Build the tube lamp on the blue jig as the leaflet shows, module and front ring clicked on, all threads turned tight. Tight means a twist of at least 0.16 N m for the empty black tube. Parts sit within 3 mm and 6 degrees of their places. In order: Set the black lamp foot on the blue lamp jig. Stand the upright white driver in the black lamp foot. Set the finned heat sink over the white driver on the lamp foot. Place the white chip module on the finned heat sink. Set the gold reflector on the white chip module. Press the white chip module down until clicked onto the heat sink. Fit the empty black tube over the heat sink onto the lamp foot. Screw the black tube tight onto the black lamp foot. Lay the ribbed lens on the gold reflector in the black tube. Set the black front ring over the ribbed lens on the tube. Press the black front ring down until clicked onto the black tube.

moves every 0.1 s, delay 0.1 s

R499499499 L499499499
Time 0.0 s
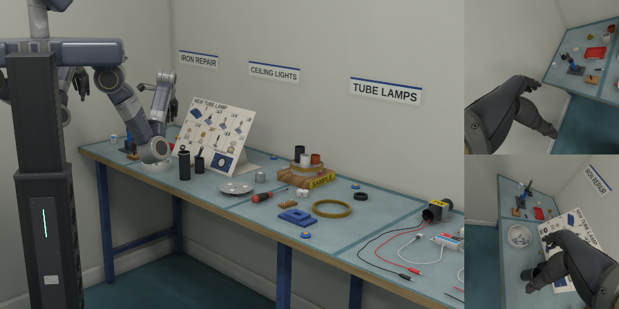C518 R429652819500600500490500600096t515488623i521606624m504606625r487607622l472604602e427656741 L340630854500600500509500400096t515512623i521394624m504394625r487393622l472396602e330634775

hold
L497495501502500499500
L495490503504499498500e495500505
L493484506506499498500e490499510
L490478509507499497500e487498513
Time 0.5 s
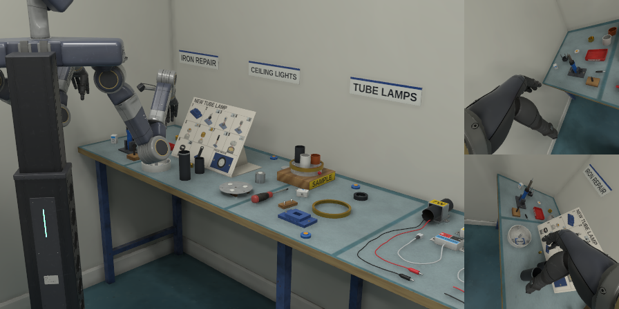C518 R430652819500600500490500600096t515488623i521606624m504606625r487607622l472604602e428656741 L339628856501600503510503401096t515512623i521394624m504394625r487393622l472396602e329633776

L488472510510498496500e484497516
L487468511512498496500e480498517
L486465510513499496500e475497519
L485462508513500496500e471496520
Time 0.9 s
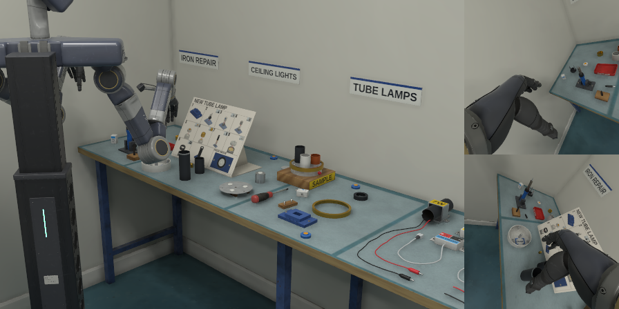C518 R429652819500600500490500600096t515488623i521606624m504606625r487607622l472604602e428656741 L335616861505598517513516402096t515512623i521394624m504394625r487393622l472396602e322633782

L485462505514501497500e467496519
L486464502514502498500e462496518
L488468499513503499500e458496517
L490474496512505500500e455495514
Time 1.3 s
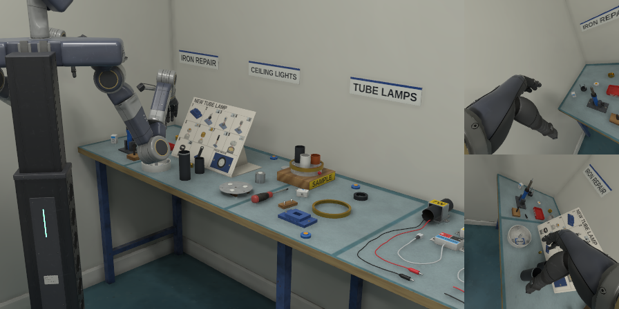C518 R429652819500600500490500600096t515488623i521606624m504606625r487607622l472604602e427655741 L329600865510592537513536407096t515512623i521394624m504394625r487393622l472396602e308631791

L492482492510506502500e452494510
L493491489507506503500e450494507
L494502486504507504500e449494503
L494512484501507505500e448493498
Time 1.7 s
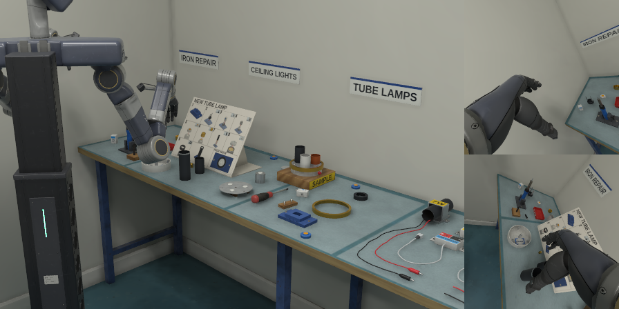C518 R429652819500600500490500600096t515488623i521606624m504606625r487607622l472604602e427656741 L326592863510586550504550413096t515512623i521394624m504394625r487393622l472396602e287628796

L494522482498507506500e449492494
L492532480494507506500e450492490
L489539478491506506500e453492486
L487543476489505506500e456492483
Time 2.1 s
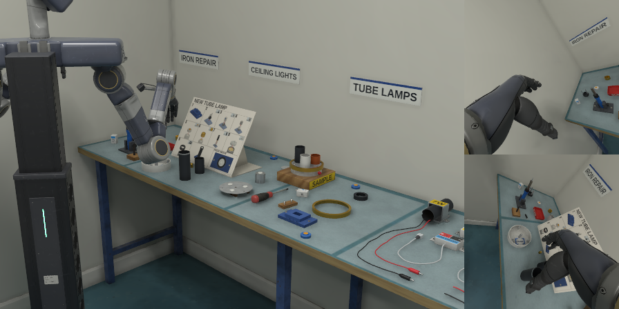C518 R429652819500600500490500600096t515488623i521606624m504606625r487607622l472604602e428656741 L324599856508587548492549413096t515512623i521394624m504394625r487393622l472396602e264625793

L485546474487504505500e460492481
L483546472486502504500e464493480
L483544470485501503500e469493480
L483541470485501502500e473493480
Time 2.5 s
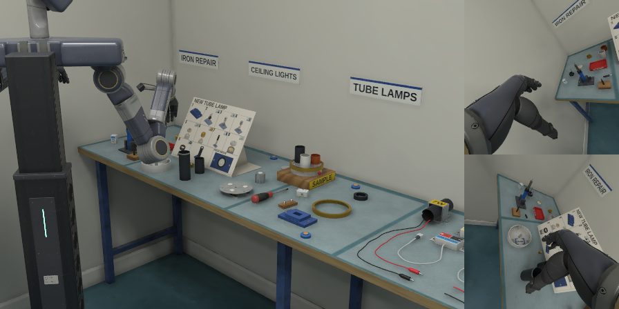C518 R429652819500600500490500600096t515488623i521606624m504606625r487607622l472604602e427656741 L317622844503596529483529406096t515512623i521394624m504394625r487393622l472396602e246622784

L484536472486500502500e477494482
L486530474488499501500e482495484
L489523477490499501500e486495487
L492517482492499501500e490496491
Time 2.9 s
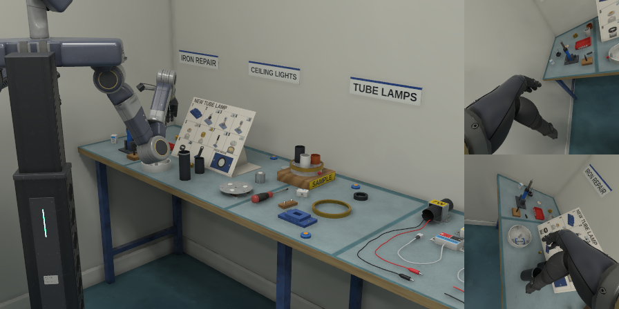C518 R429651819500600500490500600096t515488623i521606624m504606625r487607622l472604602e428656741 L310639830501600509482509402096t515512623i521394624m504394625r487393622l472396602e236620776

L494511487494500500500e494498493
L497505493497500500500e497498497
hold
L500500499
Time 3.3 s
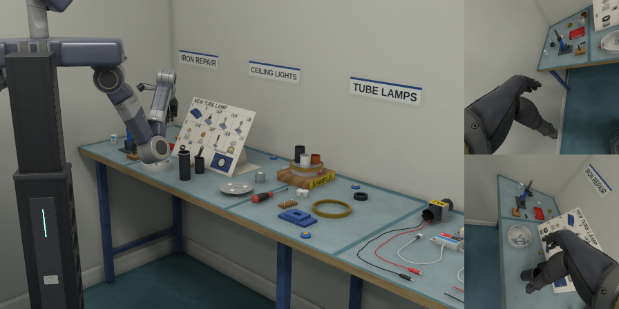C518 R429651819500600500490500600096t515488623i521606624m504606625r487607622l472604602e428656741 L307644825500600500483500401096t515512623i521394624m504394625r487393622l472396602e232619772

hold
hold
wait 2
L499498499
L499498498
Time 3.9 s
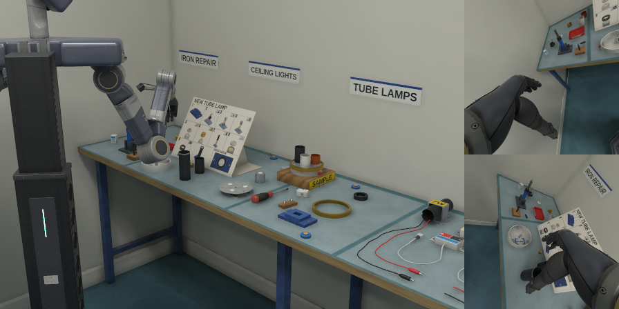C518 R429651819500600500490500600096t515488623i521606624m504606625r487607622l472604602e428656741 L307644824500600500483500401096t515512623i521394624m504394625r487393622l472396602e232618772

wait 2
L500500499
hold
Ri501500500m501500500r500484501l500495502
Ri502500500r500456492l502471507
Rm502500500r502437465l506442492
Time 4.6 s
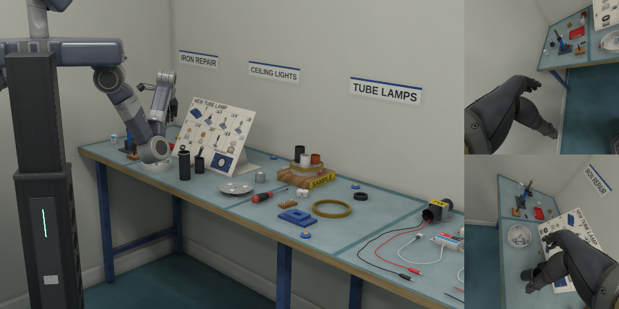C518 R429651819500600500490500600096t515488623i521606624m504606625r487604622l472603603e428656741 L307644824500600500483500401096t515512623i521394624m504394625r487393622l472396602e232618772

Rr503451448l507441464
Ri501500500r502477456l505465455
Rr501496479l501492465
Rr500500495l500500488
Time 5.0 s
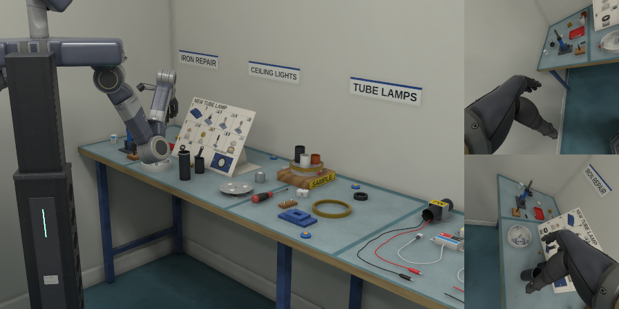C518 R429651819500600500490500600096t515488623i523606624m506606625r490540575l479538575e428656741 L307644824500600500483500401096t515512623i521394624m504394625r487393622l472396602e232618772

Rr500500498l501500498
Rr500501496l501500497 B504499502
Rl501500498 B511497505
Rr500500498l500500498 B520494509
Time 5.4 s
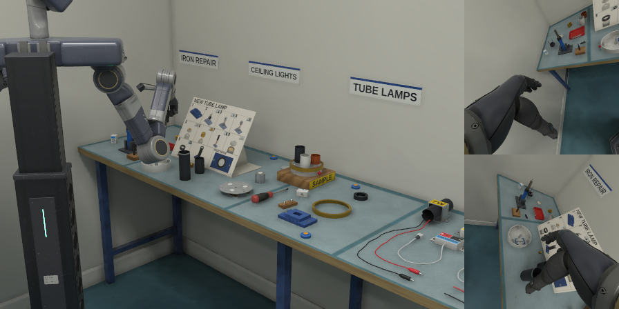C518 R429651819500600500490500600096t515488623i524605624m506606625r490540568l479538562e428656742 L307644824500600500483500401096t515512623i521394624m504394625r487393622l472396602e232618773

Rl500500499 B529492512
B537490516
B544488519
B549487521
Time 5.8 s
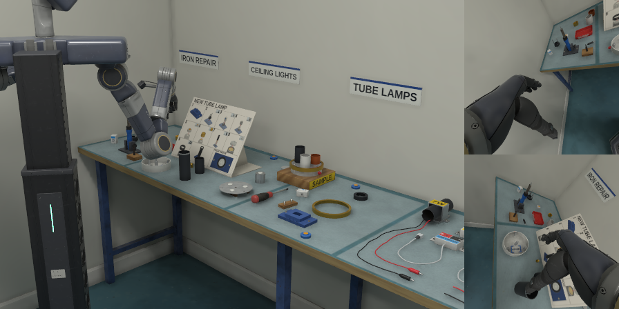C518 R428651831500600500487500599096t515488623i524605624m506606625r490540566l479539560e429655757 L306644833500600500486500401096t515512623i521394624m504394625r487393622l472396602e232618781

B553486523
Rr500501500 B555486524
B557485525
B556485525
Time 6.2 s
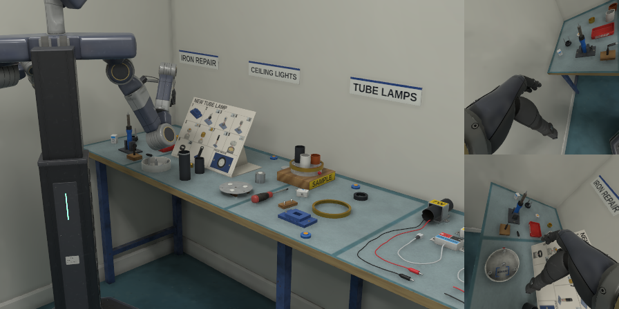C518 R423652864500600500480500598096t515488623i524605624m506606625r490540566l479539560e429655787 L301644856500600500494500400096t515512623i521394624m504394625r487393622l472396602e232618797

B554486524
B551487522
B547488520
B540489518
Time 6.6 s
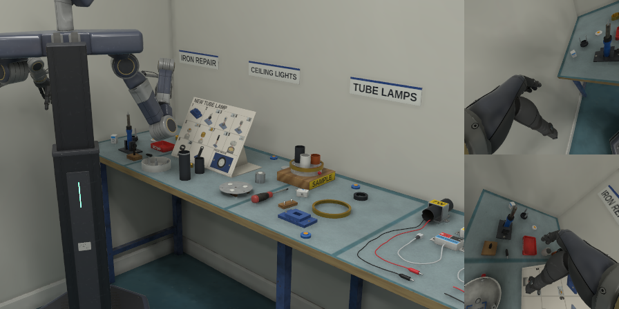C518 R415652895500600499473500596096t515488623i524605624m506606625r490540566l479539560e427656817 L294644878500600500501500400096t515512623i521394624m504394625r487393622l472396602e230618813

B533491515
B525493511
B516496507
B507498503
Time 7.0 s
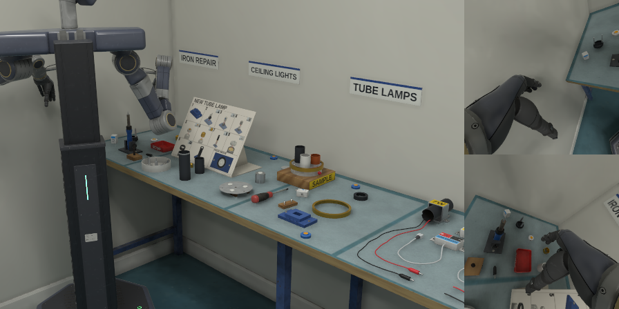C518 R410652912500600499468501595096t515488623i524605624m506606625r490540566l479539560e425656837 L289644890500600500505500400096t515512623i521394624m504394625r487393622l472396602e228618823

hold
hold
hold
hold
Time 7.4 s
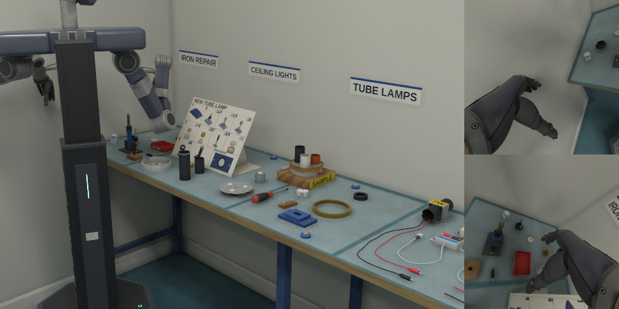C518 R409651915500600500468500595096t515488623i524605624m506606625r490540566l479539560e425656839 L289644892500600500506500400096t515512623i521394624m504394625r487393622l472396602e228618824

hold
hold
hold
hold
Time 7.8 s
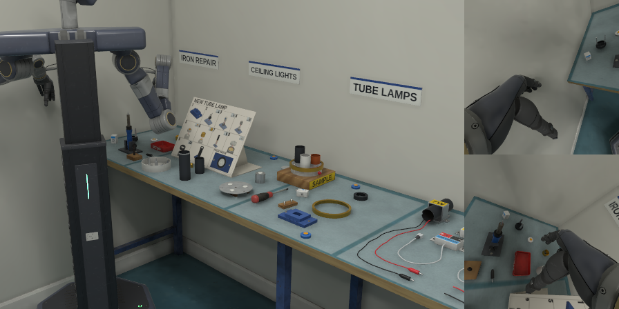C518 R408652916500600500468500595096t515488623i524605624m506606625r490540566l479539560e425655839 L288644892500600500506500400096t515512623i521394624m504394625r487393622l472396602e228618824

R489508510500495500500t500506501i500490501m500493500
R478517524500488500500t500512501i500485501m500488500
R469524535500480500500i500486500m500488500
R463529541501473500500t500513500i500489500m500488500
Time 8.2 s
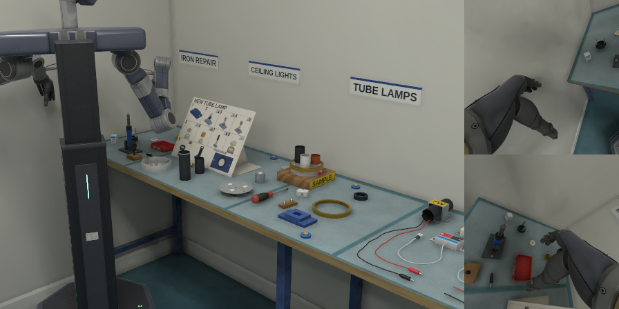C518 R404655920500600499460501591089t515493624i524596626m506600625r490540566l479539560e425655842 L289644892500600500506500400096t515512623i521394624m504394625r487393622l472396602e228618824

R461531543501467500500t500511500i500495500m500489500
R461530542501465500500t500507500i500495500m500495500
R461530542501466501500t500505500m500495500
R461531542501467501500t500511500i500494500m500496499r500500499l500500499e492472555
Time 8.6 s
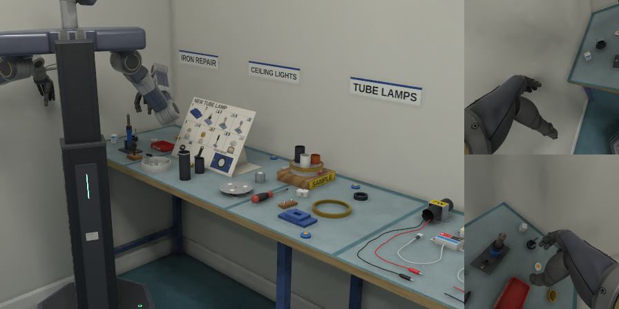C518 R387669939501600499423501563064t515507624i524586625m506587625r490540566l479539560e428649858 L289644892500600500506500400096t515512623i521394624m504394625r487393622l472396602e228618824

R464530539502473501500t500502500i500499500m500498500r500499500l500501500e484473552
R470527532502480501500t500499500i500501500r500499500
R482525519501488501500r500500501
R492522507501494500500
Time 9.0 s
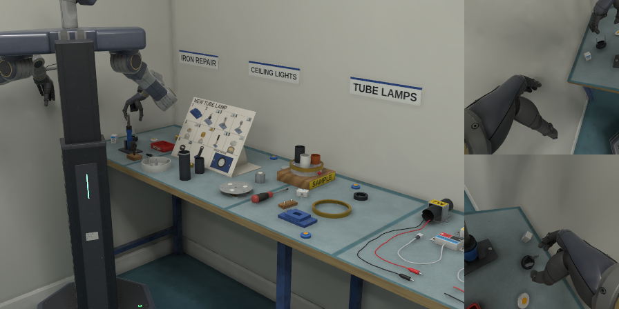C518 R372682956500600499404501527057t515512624i524583625m506584625r490540566l479539559e421638880 L288644893500600500506500400096t515512623i521394624m504394625r487393622l472396602e228618824

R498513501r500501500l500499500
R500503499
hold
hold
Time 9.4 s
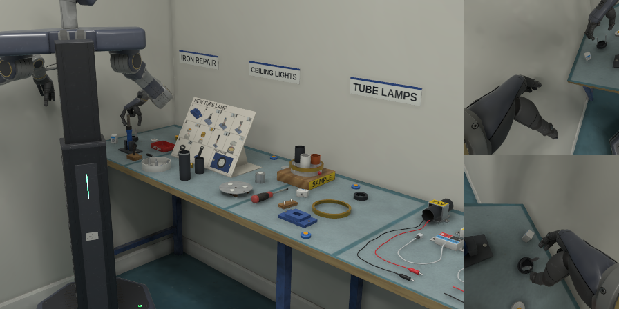C518 R370689958500600500402500522060t515509624i524584625m506585625r490540566l478539560e418637883 L289644892500600500506500400096t515512623i521394624m504394625r487393622l472396602e228618824

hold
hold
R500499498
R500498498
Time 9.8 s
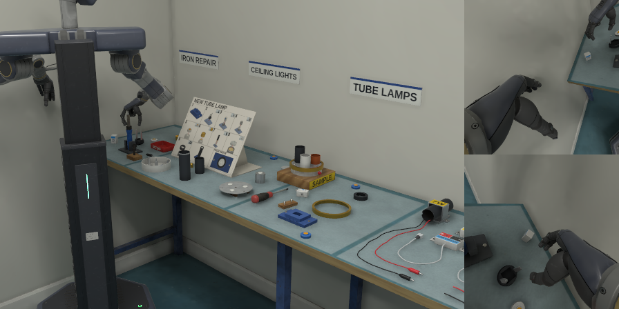C518 R370689958500600500402500522060t515509624i524584625m506585625r490541566l478539560e418637883 L288644892500600500506500400096t515512623i521394624m504394625r487393622l472396602e228618824

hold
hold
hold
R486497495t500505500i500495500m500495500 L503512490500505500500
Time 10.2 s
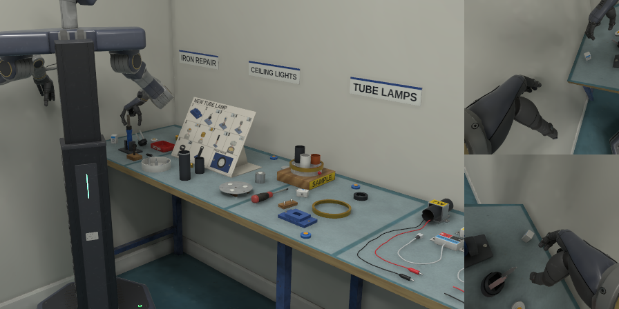C518 R370688958500600500402500522060t515509624i524584625m506585625r490541566l478539560e418637882 L288644892500600500506500400096t515512623i521394624m504394625r487393622l472396602e228618824

R472495492 L506525479500512500500
R462494490501501500500t500505500i500495500m500495500 L508534469500520500500e495517457
R457494490501502501500t500504500i500495500m500495500 L510540464500526500500e494512448
R462498490t500504500i500495500m500495500 L512542463500528499500e495505449
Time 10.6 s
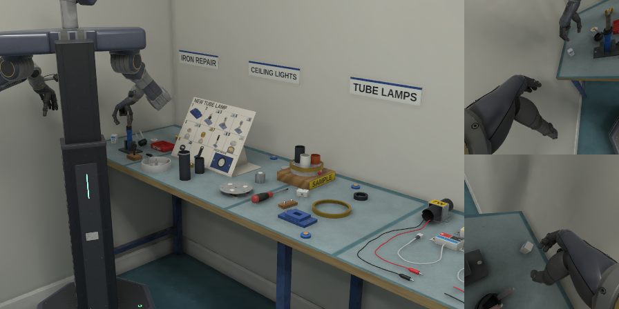C518 R357687955500600500403500523050t515514624i524579625m506580625r490541566l478539560e415639882 L291656883499600500484500401096t515512623i521394624m504394625r487393622l472396602e227624813

R472503492500501500500t500504500 L511540465500527499500
R485511496t500505500 L509533472500520500500
R496516499t501519497i499491499m500491498r500500497l501501498 L507524481500512500500
R500511500t500504500i500498500m500497500r500500499l501500500 L504512490
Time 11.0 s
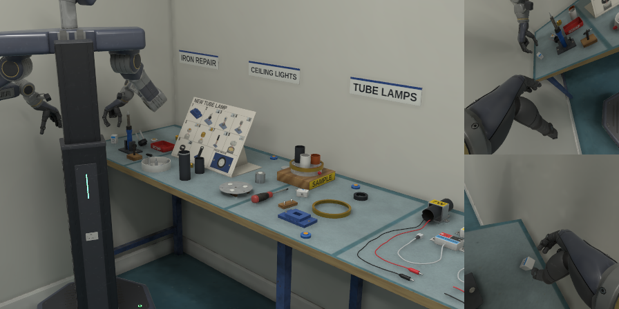C518 R347690953500600500403500524040t515519624i524575625m506575625r490541566l478539560e411640883 L296672869500600500451500413096t515512623i521394624m504394625r487393622l472396602e225624794

R501503499t500497500i500501500m500501500r500500501 L501503496500501500500
Rr500500502l500500501
Rr500500501
R500501499i500501500
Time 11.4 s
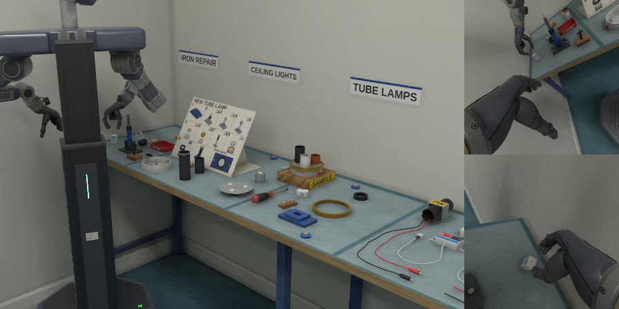C518 R347692953500600500403500524039t515520624i523574625m506574625r490540566l479539560e410641882 L296674868500600500449500414096t515512623i521394624m504394625r487393622l472396602e225624792

R500509500500499500500
R500517501500498500500
R500520500500498500500
R500520500500498500500
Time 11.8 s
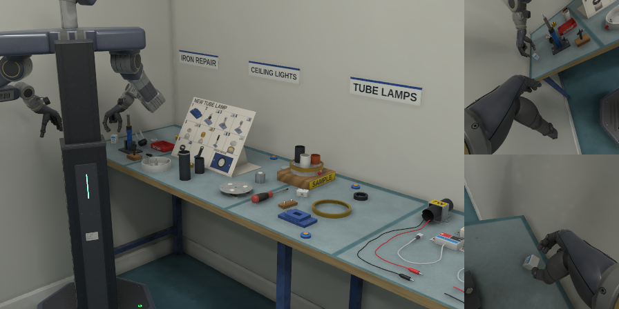C518 R346697953500600500403500522040t515519624i523574625m506575625r490540566l479539560e408641883 L296674868500600500449500414096t515512623i521394624m504394625r487393622l472396602e225624792

R500517500
R500513499
R501507499
R501502499
